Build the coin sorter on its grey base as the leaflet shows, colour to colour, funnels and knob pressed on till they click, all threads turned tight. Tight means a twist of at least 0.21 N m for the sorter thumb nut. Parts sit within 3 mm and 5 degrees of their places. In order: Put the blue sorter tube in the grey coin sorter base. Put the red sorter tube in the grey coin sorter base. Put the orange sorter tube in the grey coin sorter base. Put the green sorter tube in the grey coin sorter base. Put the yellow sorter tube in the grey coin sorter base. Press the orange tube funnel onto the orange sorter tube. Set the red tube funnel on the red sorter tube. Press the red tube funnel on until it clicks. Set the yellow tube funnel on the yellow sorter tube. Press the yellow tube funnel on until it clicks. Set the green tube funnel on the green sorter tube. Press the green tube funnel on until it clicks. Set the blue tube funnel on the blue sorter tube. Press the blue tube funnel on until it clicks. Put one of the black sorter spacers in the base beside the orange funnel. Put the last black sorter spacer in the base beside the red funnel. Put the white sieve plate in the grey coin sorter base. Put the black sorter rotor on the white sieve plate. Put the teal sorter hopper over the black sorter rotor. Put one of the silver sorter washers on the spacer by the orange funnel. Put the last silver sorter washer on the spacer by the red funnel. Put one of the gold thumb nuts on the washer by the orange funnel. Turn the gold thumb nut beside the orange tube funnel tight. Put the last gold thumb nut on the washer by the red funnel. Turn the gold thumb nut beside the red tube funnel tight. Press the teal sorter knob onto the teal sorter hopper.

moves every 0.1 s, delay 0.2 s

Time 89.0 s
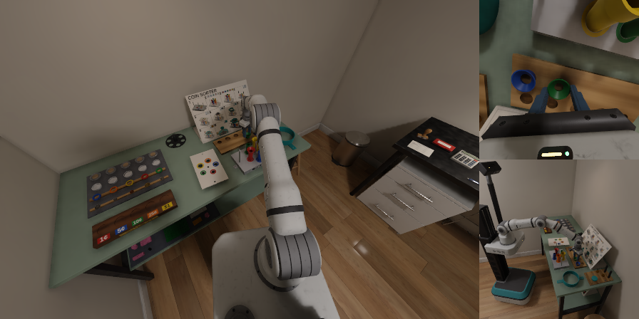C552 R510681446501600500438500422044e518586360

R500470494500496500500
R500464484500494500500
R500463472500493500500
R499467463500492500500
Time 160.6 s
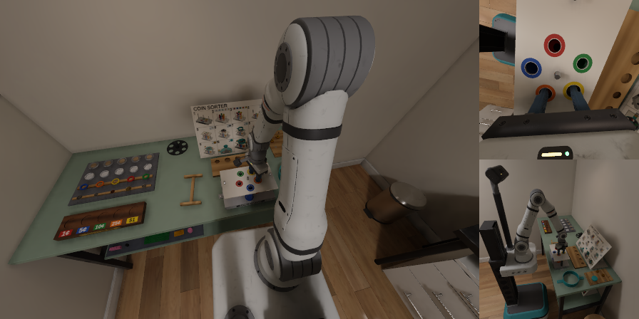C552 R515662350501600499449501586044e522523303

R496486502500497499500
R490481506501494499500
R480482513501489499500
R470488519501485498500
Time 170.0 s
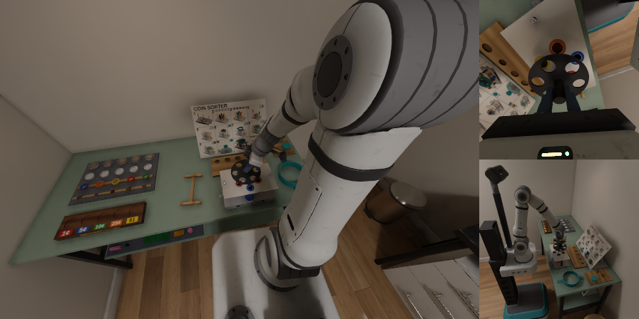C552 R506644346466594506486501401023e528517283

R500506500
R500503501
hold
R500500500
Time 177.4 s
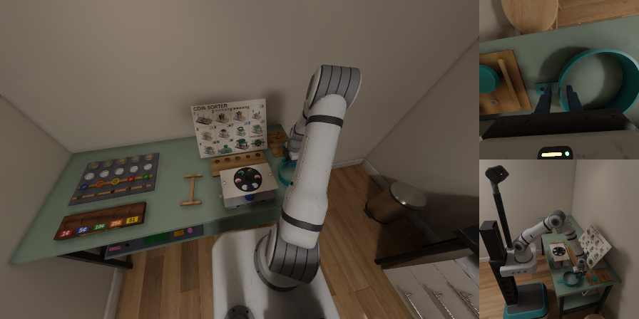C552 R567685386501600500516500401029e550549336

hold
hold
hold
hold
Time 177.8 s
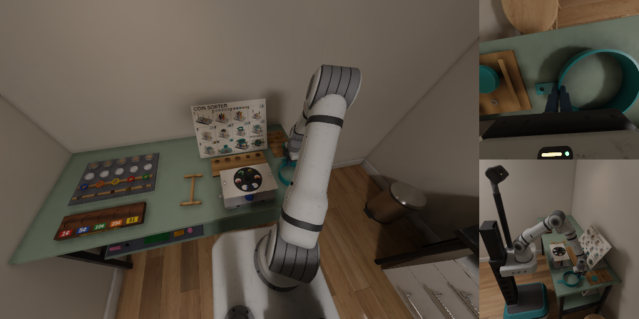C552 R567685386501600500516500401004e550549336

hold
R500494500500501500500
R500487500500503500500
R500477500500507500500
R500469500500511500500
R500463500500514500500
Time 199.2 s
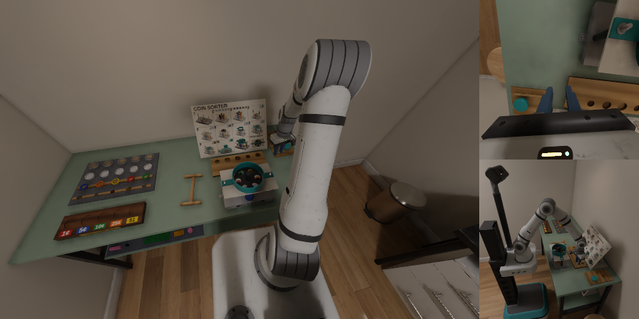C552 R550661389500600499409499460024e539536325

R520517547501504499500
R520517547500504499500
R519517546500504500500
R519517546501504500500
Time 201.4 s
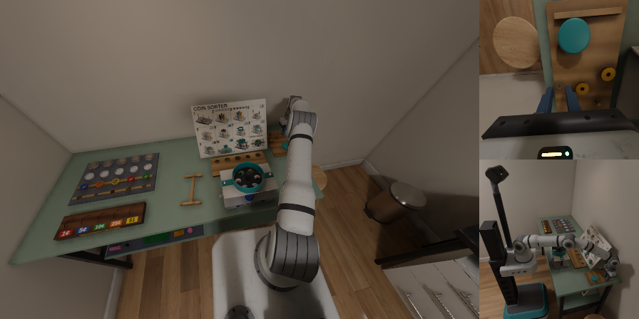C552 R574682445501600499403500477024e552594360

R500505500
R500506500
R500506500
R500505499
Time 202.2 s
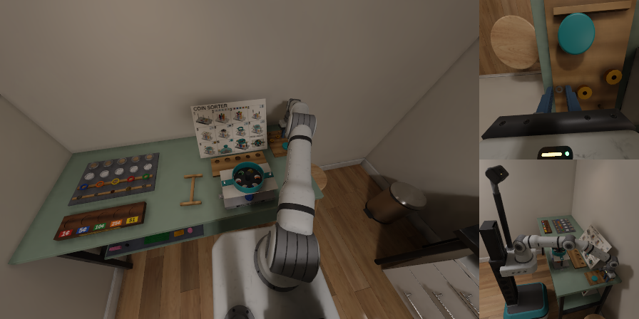C552 R574687445501600499403500477024e552597361

R500502500
hold
R500500500
hold
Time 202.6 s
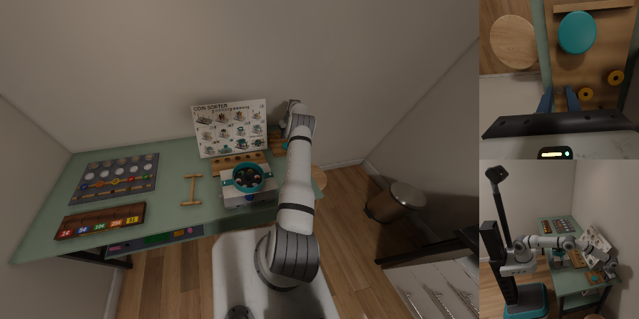C552 R574687446500600499403500477025e552598361

hold
hold
hold
hold
R500500500500500500487
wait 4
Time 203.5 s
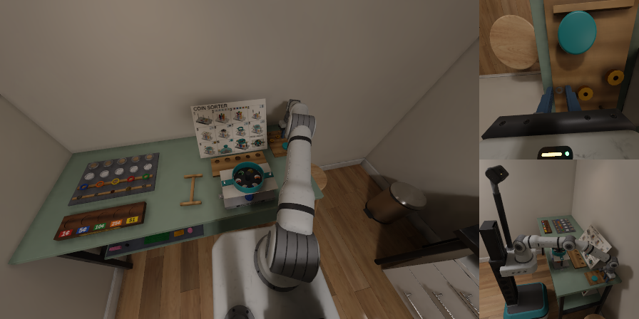C552 R574687446500600499403500477016e552598361

hold
R500495500
R500488500
R500478500
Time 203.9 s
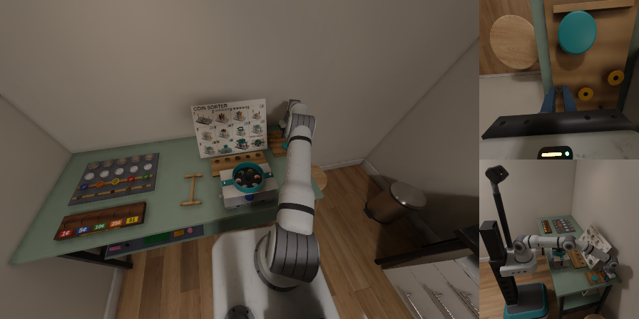C552 R574687446500600499403500477015e552597361

R500470499
R500459499
R499451499
R494450493
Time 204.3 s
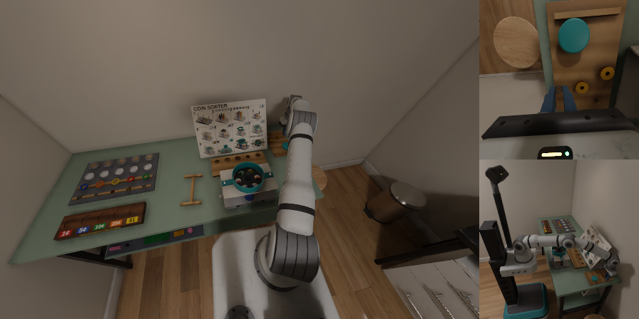C552 R574677445501600499403500477015e552590359

R487456485
R477467473
R469479463
R464489458
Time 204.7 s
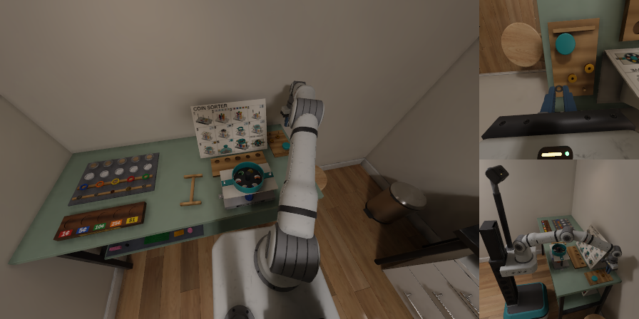C552 R571659443501600499403500477015e550577355

R463493458
R463496458
R463496457
R463496457
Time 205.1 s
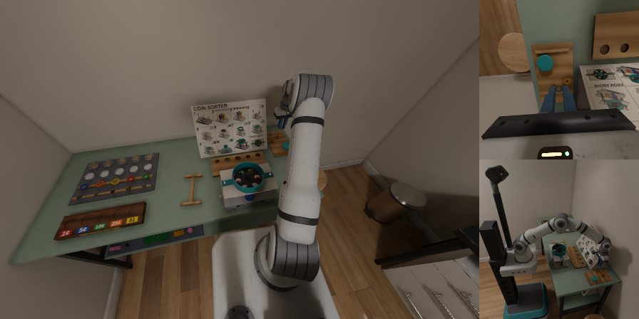C552 R557653426501600500403501477015e542554343

R464495458
R464495458500501500500
R463496458
R463496458
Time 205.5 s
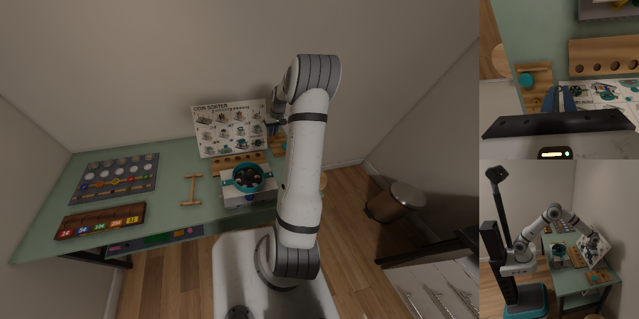C552 R539651406501600500403501477015e532538328

R464496458499500501500
R464495458
R463495458
R463495458
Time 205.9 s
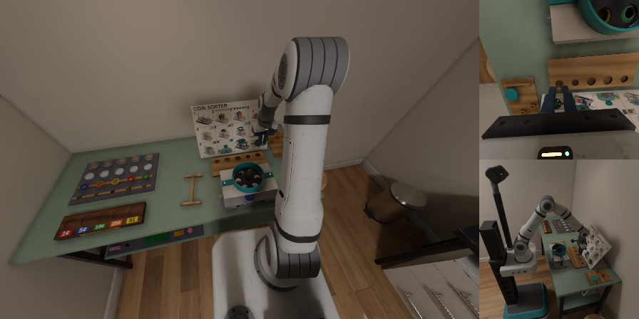C552 R523649388501600500403501477015e525529315

R463496458
R464496458
R464495458
R463495458
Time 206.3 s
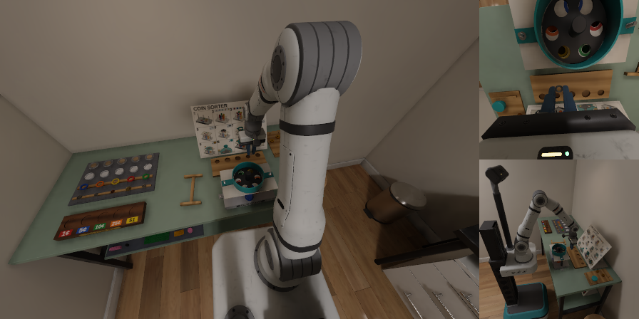C552 R507647370501600500403501477015e520523302

R463496458
R464499459
R466502462
R473509470
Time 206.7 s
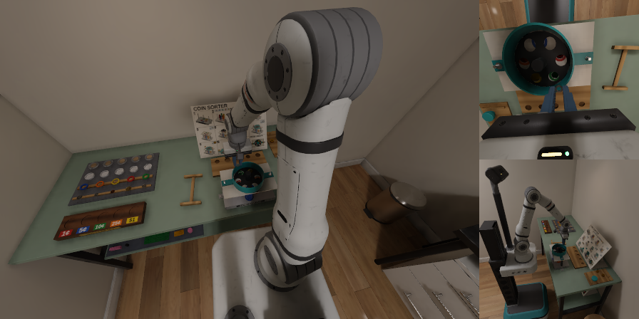C552 R491645352501600500403501477015e517520291

R480514479
R489515489
R496511496
R500506500500501500500
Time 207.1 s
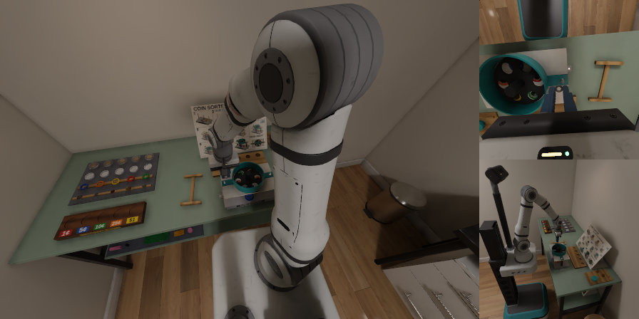C552 R481649341501600500403501477015e514520289

R500502501
R500501500
hold
R500500500
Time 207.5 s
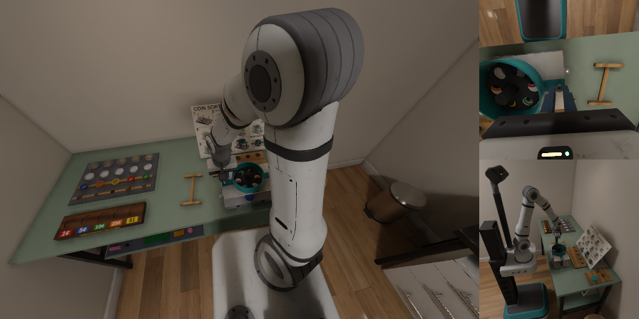C552 R481652340501600500402501478015e512521291

hold
hold
R500500501501500500500
R499502503503500501500
R499504503504500501500
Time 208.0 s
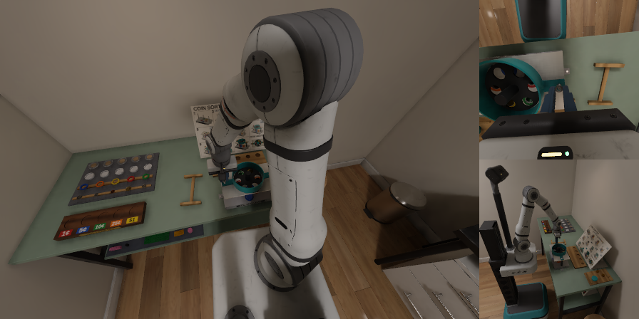C552 R480652340501600500402501478015e512521291

R500505502
R501504501
R501504500
R500504500
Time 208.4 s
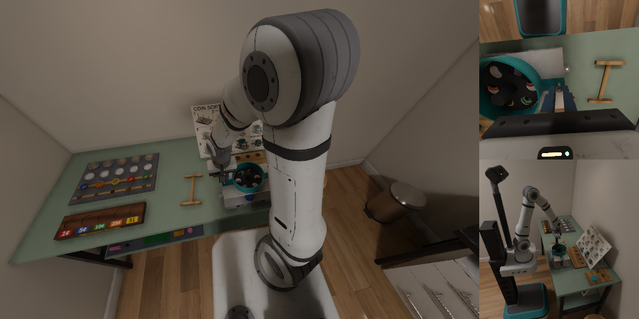C552 R480654341500600504402501478015e511521292

R500503500
R500504500
R500504500
R500505500
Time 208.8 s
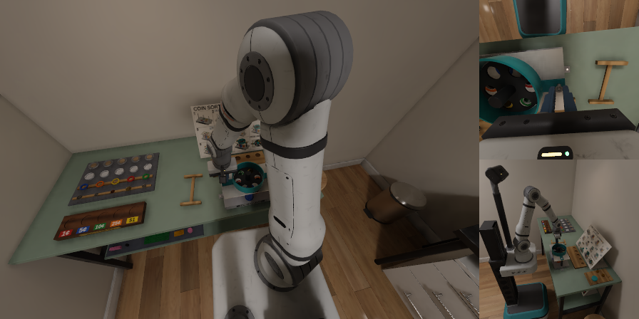C552 R480656341500600504402501478015e511521293

R500505500
R500505500
R500504500
hold
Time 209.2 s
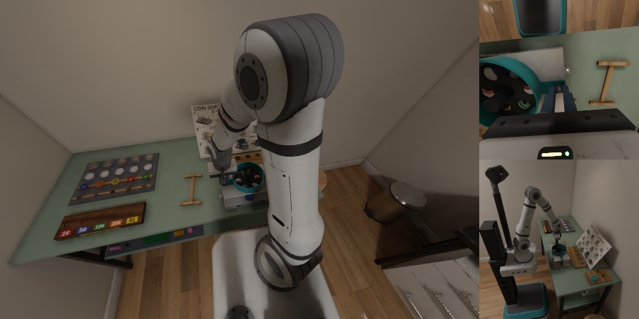C552 R480658341500600504402501478015e509522294

R500501500
hold
hold
R500500500500500500513
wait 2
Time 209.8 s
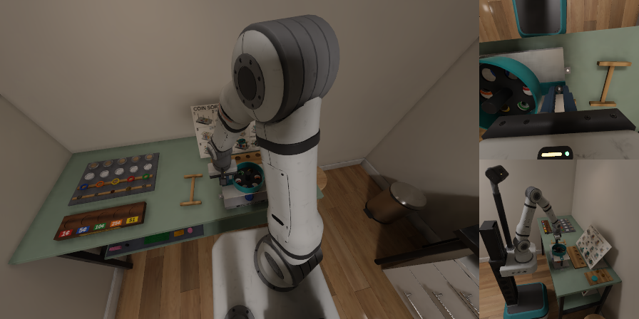C552 R480659341500600504402501478015e509523295

hold
R500498500
R500494500
R500487500500501501500
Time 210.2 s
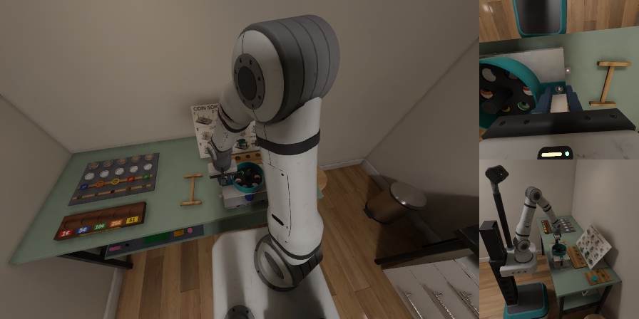C552 R480659341500600504402501478028e509523295

R501481501500503500500
R506478508500505500500
R514477519500507500500
R523481530499510500500
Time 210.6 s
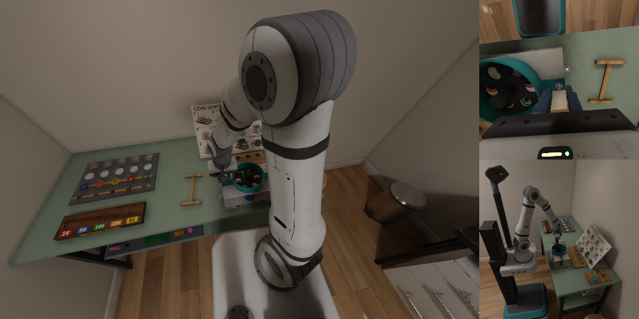C552 R481652342500600504402500481028e513520290

R529489538499513500500
R532496543500515500500
R533499545500515499500
R533500544500515499500
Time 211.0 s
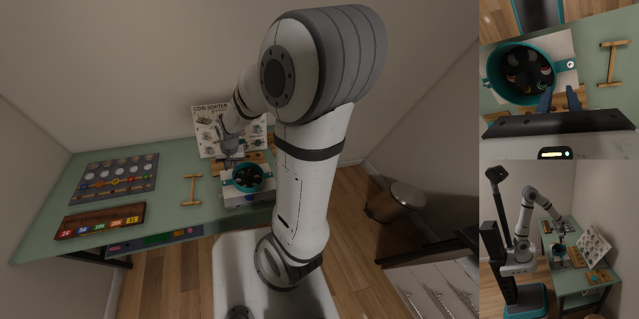C552 R491646355499600503400500497028e517521294

R532500544500515499500
R532500544500515500500
R533500544500515500500
R533501544500515500500
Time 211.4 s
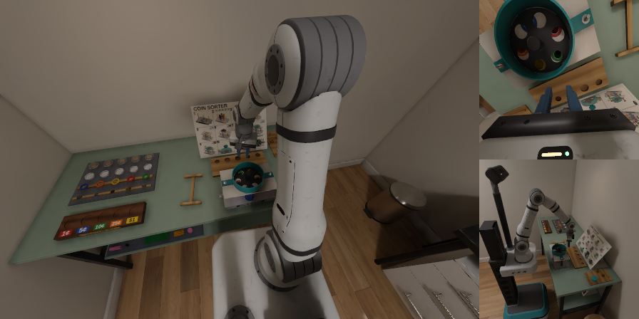C552 R503645371501600502401500517028e519524303

R532501544500515499500
R532500544500515499500
R533500544500515500500
R533500544500515500500
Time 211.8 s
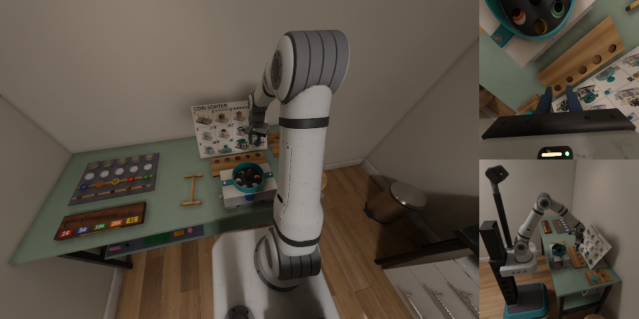C552 R518646390501600501408500539028e524530316

R532500544500515500500
R532500544500515500500
R532500543500515500500
R532503543500515500500
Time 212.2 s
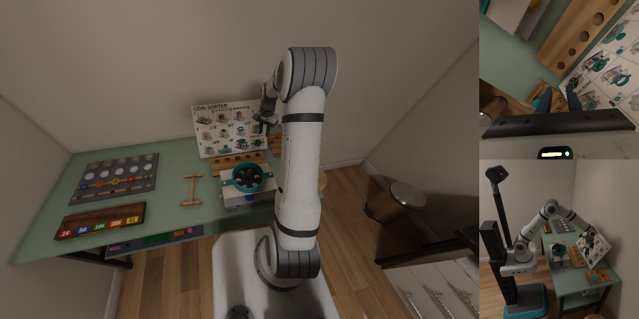C552 R533646412501600500420501561028e531542332

R531509542501515500500
R527519536501514500500
R518531525500514500500
R510541514500514500500
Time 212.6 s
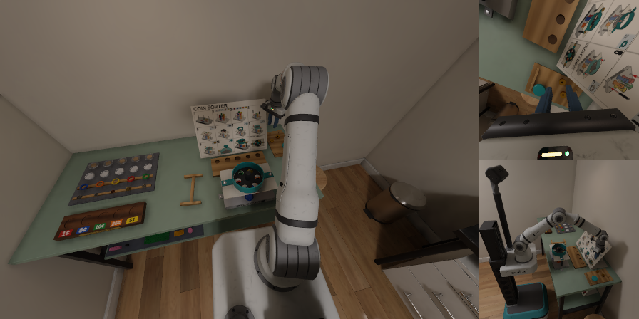C552 R547648430501600500436501577028e538556345

R503548505500513500500
R500546501501512500500
R499539499501509500500
R500529500500506500500
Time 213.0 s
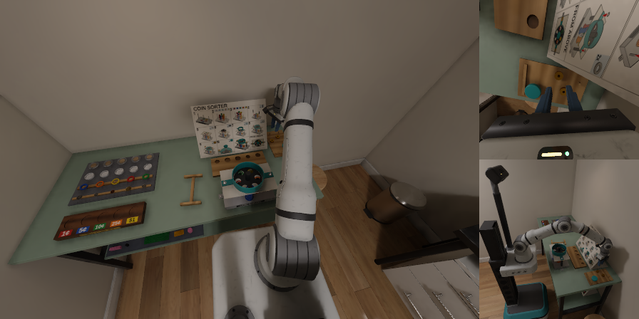C552 R551666435500600499453501588028e540568353

R500519499500504500500
R500510500
hold
R500501500
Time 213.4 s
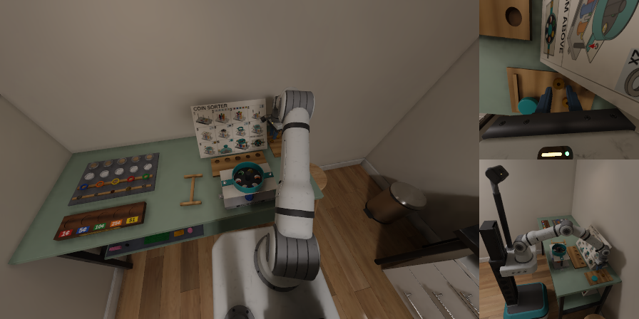C552 R551677435500600499460501592028e540573355

hold
hold
hold
R500499500500500500508
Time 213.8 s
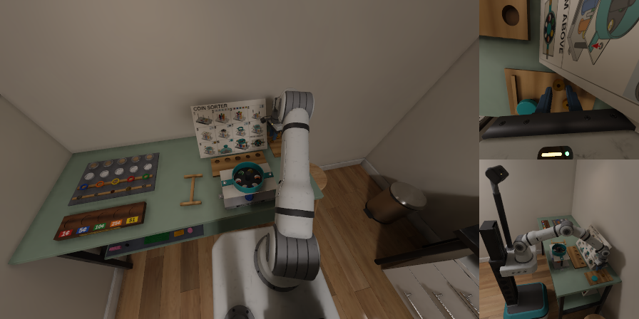C552 R551678435500600499460501592028e540573355

hold
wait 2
R500501499
R500505499
R500509500
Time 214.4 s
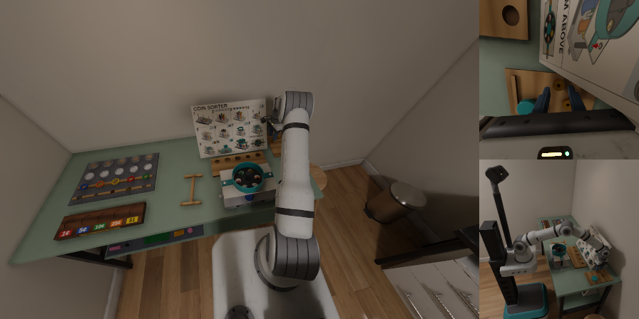C552 R551678435500600499460501592036e540573355

R499513500
R499514499
R500511499
R500506500
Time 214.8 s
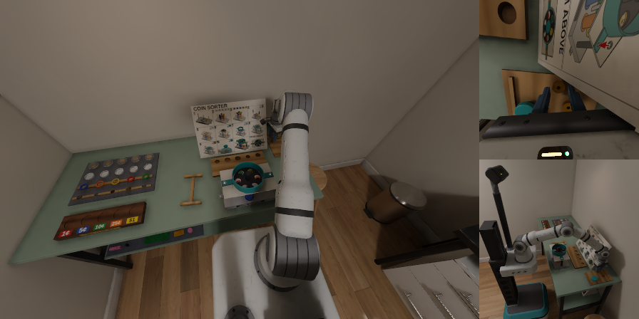C552 R551683435500600499460501592036e540576356

R500502500
hold
hold
R500499500500500500483
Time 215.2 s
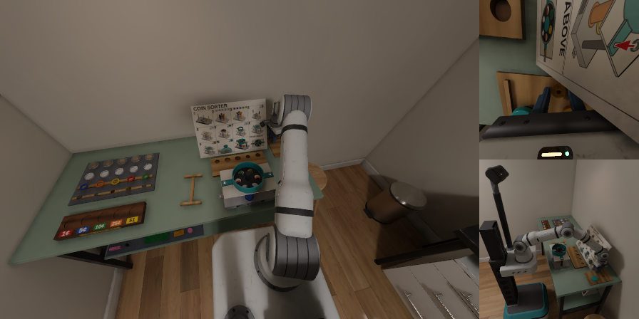C552 R551685435500600499460501592036e540577357

hold
hold
hold
R500500500
hold
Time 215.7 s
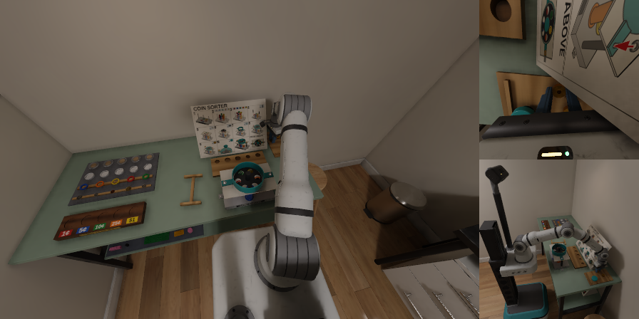C552 R551685435500600499460501592026e540577357

hold
R500500500500500500504
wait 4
R500495500500499500500
R500488500500498500500
R500477500500495500500
R500466499500492500500
R500457497500487500500
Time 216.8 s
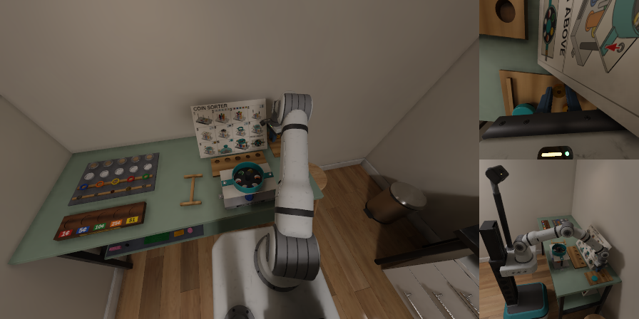C552 R551680435500600499457501590025e540574355

R499451492500483500500
R496455479500482500500
R493463465500482500500
R491474455499481500500
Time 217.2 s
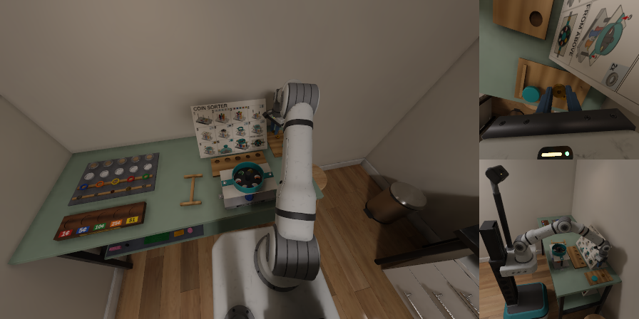C552 R550663432501600500441500580025e539565351

R490482450499481500500
R489487447499481500500
R489488446500481500500
R489488446500482500500
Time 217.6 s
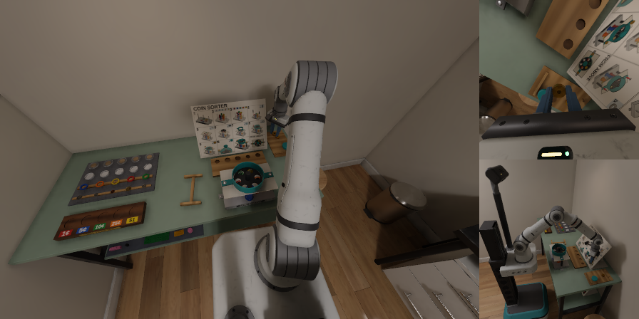C552 R546652410501600500418501558025e536542333

R489489446499482500500
R490489446499481500500
R490489447499481500500
R489488447499481500500
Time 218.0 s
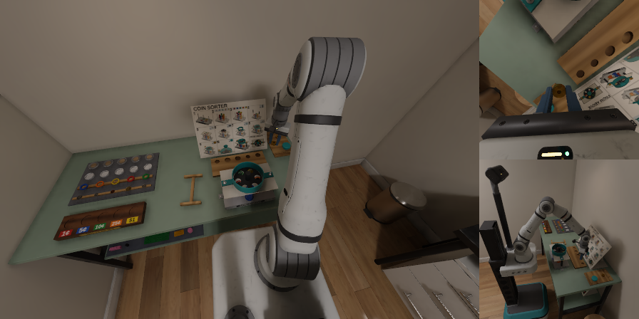C552 R541648387501600500406501533025e534529315

R489489447499481500500
R490491447499482500500
R490495450500483500500
R492504460500486500500
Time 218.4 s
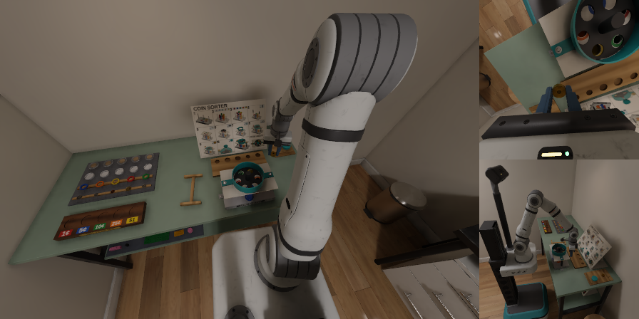C552 R536643364501600500400501505025e531521297

R494511471499490500500
R497513485499494500500
R499510495
R500506499500499500500
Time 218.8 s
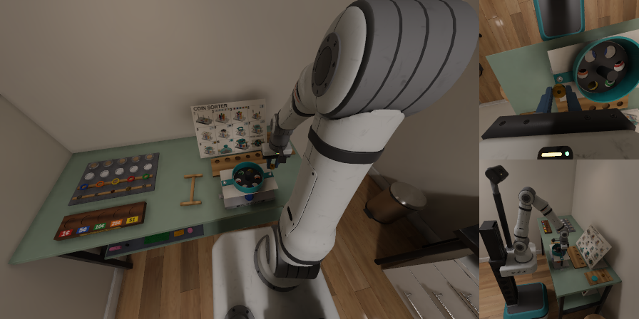C552 R533646351501600499401501490025e530519289

hold
hold
hold
R500500501
hold
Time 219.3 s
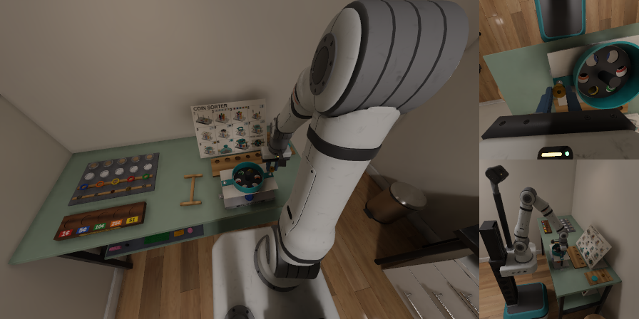C552 R533648351501600499401501488025e530519290

R500500500
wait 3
R500501500
R500503500500500501500
R500505500
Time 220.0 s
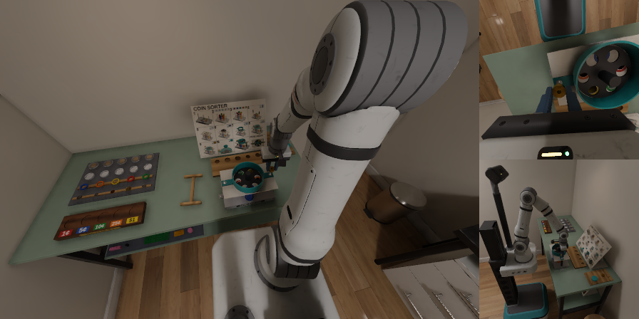C552 R533648351501600500401501488025e530519291

R500506500
R500506499
R500505500
R500504500
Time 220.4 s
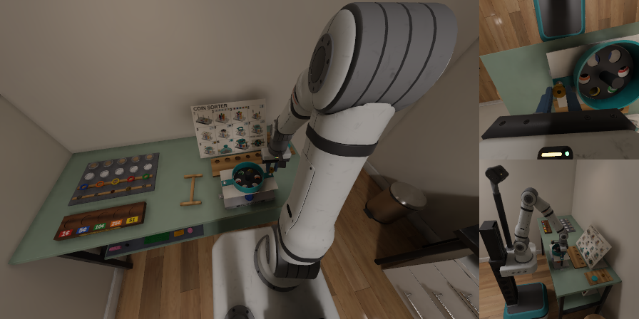C552 R533651351500600499401500488025e530520292

R500504500
R500504499
R500505500
R500505500
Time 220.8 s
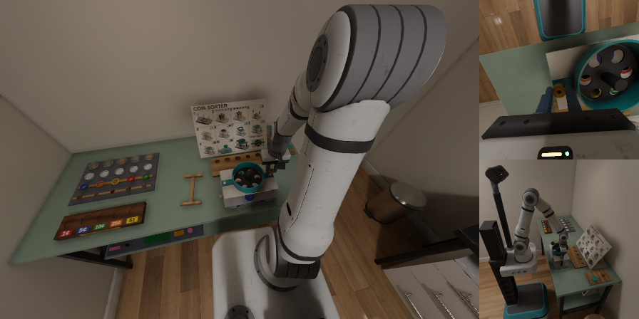C552 R533653351500600500401500488025e530520294

R500504500
R500503500
R500502500
R500502500
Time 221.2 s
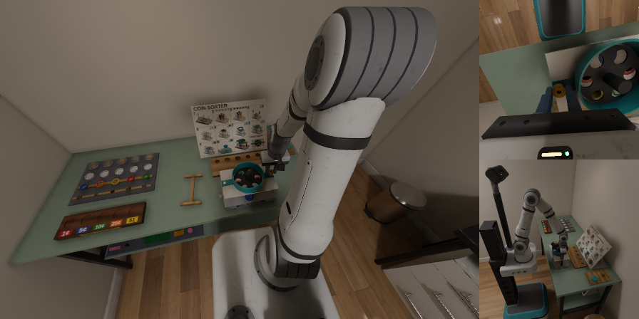C552 R533655351500600500401500488025e530521296

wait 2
R500502500500521500500
R500502500499543500500
R500502500499552500500
R500502500500553500500
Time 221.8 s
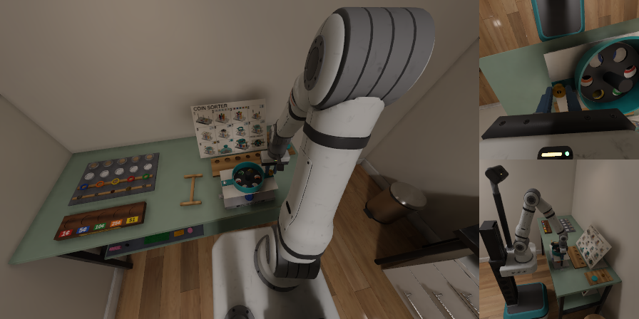C552 R533655351500600500400500509025e530521297

R500502500500554500500
R500502500500554500500
R500502500500553500500
R500502500499553500500
